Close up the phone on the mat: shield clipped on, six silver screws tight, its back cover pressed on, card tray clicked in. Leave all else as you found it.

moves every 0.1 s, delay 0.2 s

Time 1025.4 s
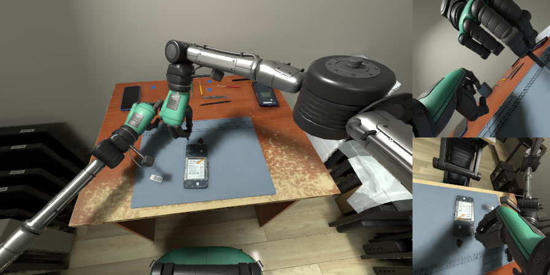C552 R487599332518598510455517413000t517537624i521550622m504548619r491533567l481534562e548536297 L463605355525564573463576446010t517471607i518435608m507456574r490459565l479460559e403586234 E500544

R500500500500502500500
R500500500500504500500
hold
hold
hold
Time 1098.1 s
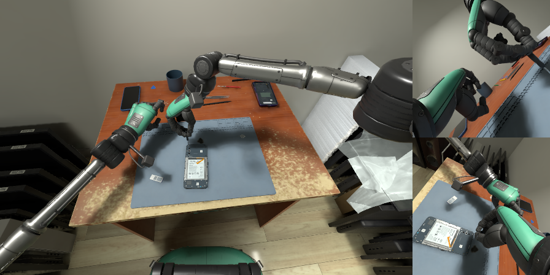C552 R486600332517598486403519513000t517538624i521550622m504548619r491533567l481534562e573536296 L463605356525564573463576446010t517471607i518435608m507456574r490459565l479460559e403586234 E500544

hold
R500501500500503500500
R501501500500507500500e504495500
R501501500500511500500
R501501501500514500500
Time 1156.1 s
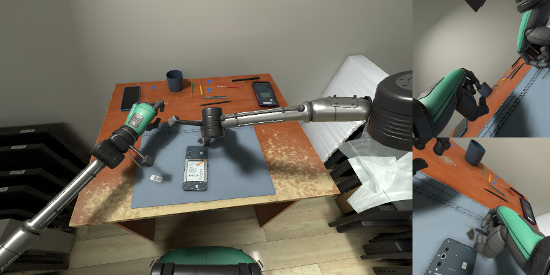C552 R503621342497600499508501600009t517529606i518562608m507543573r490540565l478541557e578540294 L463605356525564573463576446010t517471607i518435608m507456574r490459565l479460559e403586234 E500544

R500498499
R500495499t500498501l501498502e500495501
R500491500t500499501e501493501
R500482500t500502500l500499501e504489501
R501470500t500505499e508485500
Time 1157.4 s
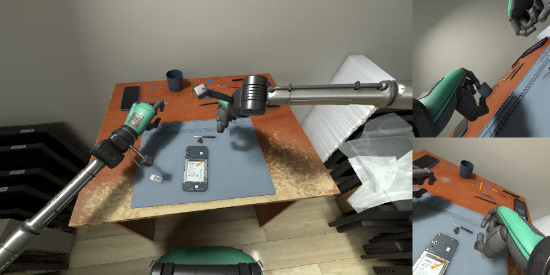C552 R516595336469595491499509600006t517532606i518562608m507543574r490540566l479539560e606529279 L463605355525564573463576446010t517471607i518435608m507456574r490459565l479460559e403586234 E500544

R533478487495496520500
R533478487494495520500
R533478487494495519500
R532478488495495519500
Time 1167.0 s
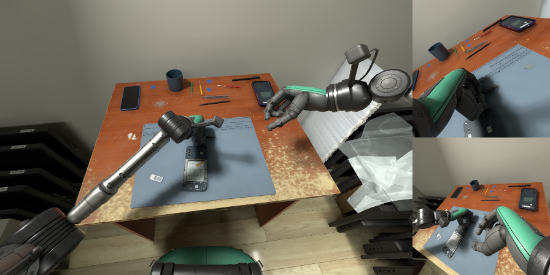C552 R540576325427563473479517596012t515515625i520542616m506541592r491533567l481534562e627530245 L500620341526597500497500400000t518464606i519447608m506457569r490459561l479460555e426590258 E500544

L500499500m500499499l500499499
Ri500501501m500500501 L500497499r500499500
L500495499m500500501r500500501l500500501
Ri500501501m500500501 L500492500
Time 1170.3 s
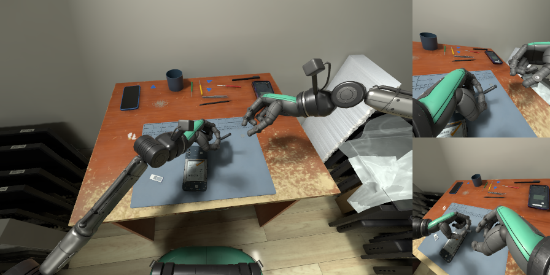C552 R526588327432567471479520596016t515515625i521550623m506541602r491533567l481534562e622530259 L513602325580560500499500400000t518464606i519447608m506456567r490459560l478459554e422595237 E500544

R495503500m500500501
Rm500500501 Lt500499500i501503498m500500501
Rm500500501
Rm500500501 L500500500
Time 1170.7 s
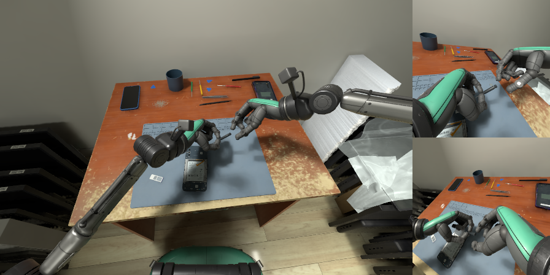C552 R523590327433568471479521596016t515515625i521550623m506542603r491533567l481534562e620531262 L513602325580560500499500400000t518464606i519447608m506456567r490459560l478459554e422595237 E500544

Rt500499500m500500501
Rm500500501
Rm500500501
R500500500m500500501
Rm500500501
Rm500501501
Rm500501501
Rm500501501
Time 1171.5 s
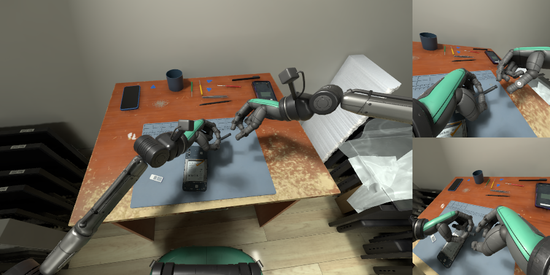C552 R523590327433569471479521596017t515515625i521550623m506543607r491533567l481534562e620531262 L513602325580560500499500400000t518464606i520447608m506456568r490459560l478459554e422595237 E500544

Rm500500501
Rm500500501
Rm500500501
Rm500500501
Rm500500501
Rm500500502
hold
Rm500501502
Rm500501502
hold
Rm500501502
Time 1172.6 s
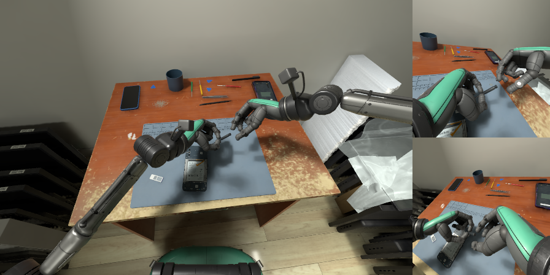C552 R523590327433569471479521596017t515515625i521550623m505543610r491533567l481534562e620531262 L513602325580560500499500400000t518464606i520447608m506456568r490459560l478459554e422595237 E500544

Rm500501502
hold
Ri501506502m500505503
Rm500505503
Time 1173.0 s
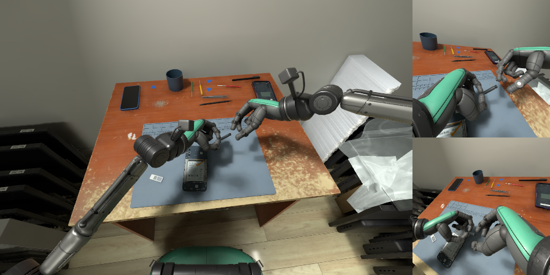C552 R523590327433569471479521596018t515515625i521550623m505545613r491533567l481534562e620531262 L513602325580560500499500400000t518464606i520447608m506456568r490459560l478459554e422595237 E500544

Ri500506502m500505503
Rm500502502
Rm500501502
Rm499501502
hold
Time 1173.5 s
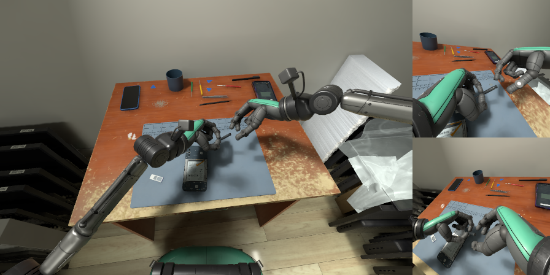C552 R523590327433569471479521596025t515515624i521557625m505551618r491533567l481534562e620531262 L513602325580560500499500400000t518464606i520447608m506456568r490459560l478459554e422595237 E500544

Rt500501500m499502502
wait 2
Rt501493500i500503500m500505503
Rm500505503
Rt500493500m500505503
Rt500496500i500503500m500505501
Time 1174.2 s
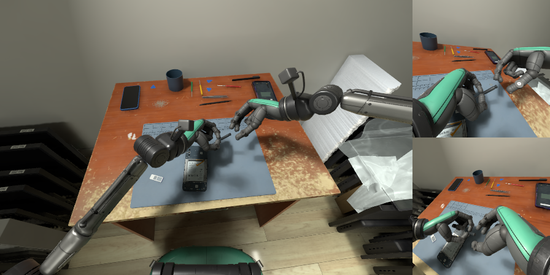C552 R523590327433569471479521596030t515512625i521558625m504555621r491533567l481534562e620531262 L513602325580560500499500400000t518464606i520447608m506456568r490459560l478459554e422595237 E500544

Rt500497500m500504501
Rt500497500i500503500m500504501
Ri500503500m500504501
Rt499498500i500503500m500504501
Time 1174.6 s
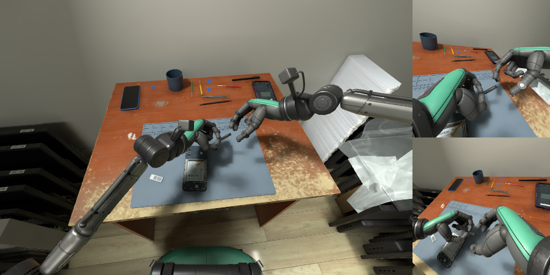C552 R523590327433569471479521596040t515506625i521561625m504561623r491533567l481534562e620531262 L513602325580560500499500400000t518464606i520447608m506456568r490459560l478459554e422595237 E500544

Ri500503500m500504501
Ri500504500m500504501
Rm500504500 Lt501497499i500502499
Rm500504500
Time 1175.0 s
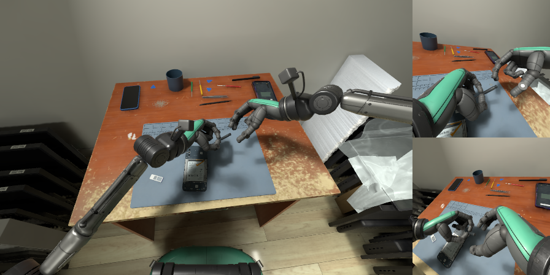C552 R523590327433569471479521596047t515504625i521566625m504566625r491533567l481534562e620531262 L513602325580560500499500400000t518464606i520447608m506456568r490459560l478459554e422595237 E500544

Rm500504500
Rt500512500i501497500m500497501
Rm499497501
hold
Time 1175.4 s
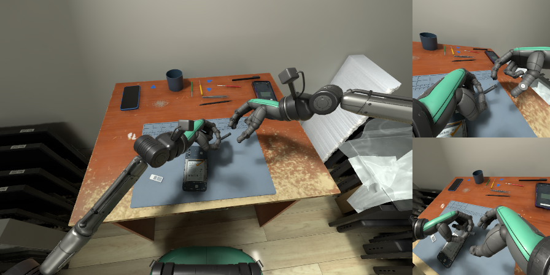C552 R523590327433569471479521596050t515504625i521568625m504570625r491533567l481534562e620531262 L513602325580560500499500400000t518464606i519447608m506456568r490459560l478459554e422595237 E500544

Ri500497500m500496500
hold
Ri500497500m501496499
Ri500497500m500496499
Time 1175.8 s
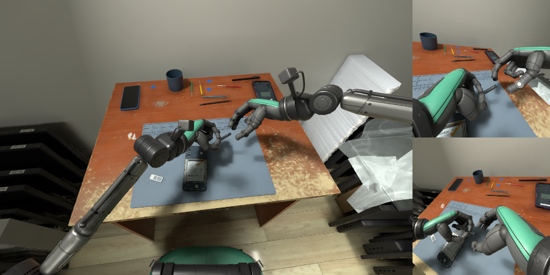C552 R523590327433569471479521596034t515516625i522564625m503565626r491533567l481534562e620531262 L513602325580560500499500400000t518464606i519447608m506456568r490459560l478459554e422595237 E500544

Rm500496499
Ri500497500m500496499
Ri500497500m500496499
Ri500497500m500496499
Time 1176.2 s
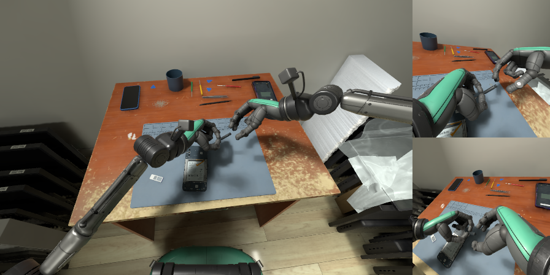C552 R523590327433569471479521596030t515516625i522560625m504560625r491533567l481534562e620531262 L513602325580560500499500400000t518464606i519447608m506456568r490459560l478459554e422595237 E500544

Ri499496499m500496499
Ri499495499m500496499
Ri499495499m501496499
Ri500496499m501496499
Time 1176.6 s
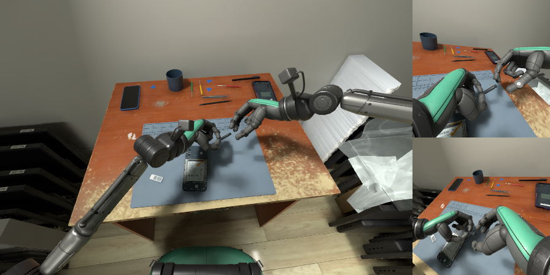C552 R523590327433569471479521596025t515516625i521556625m504555623r491533567l481534562e620531262 L513602325580560500499500400000t518464606i519447608m506456568r490459560l478459554e422595237 E500544

Ri500496499m500497499
Ri500497499m500498499
hold
Rt500499500
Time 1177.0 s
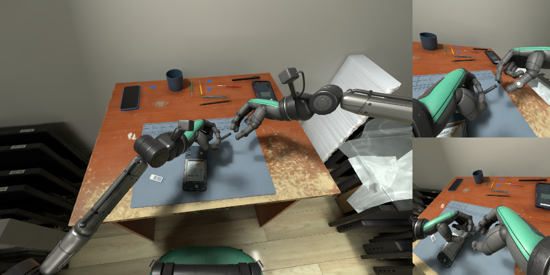C552 R523590327433569471479521596020t515516625i521551624m504551622r491533567l481534562e620531262 L513602325580560500499500400000t518464606i519447608m506456568r490459560l478459554e422595237 E500544

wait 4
R500499499
R499498498
R497500498
R493504498
R491508498
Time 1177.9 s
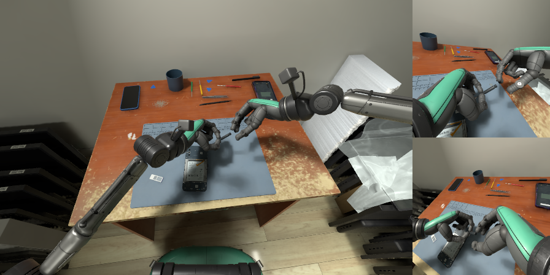C552 R522590327433569471479521596020t515515625i521550623m505550622r491533567l481534562e620531262 L513602325580560500499500400000t518464606i519447608m506456568r490459560l478459554e422595237 E500544

R490508498
R492507499
R493505498
R496503498
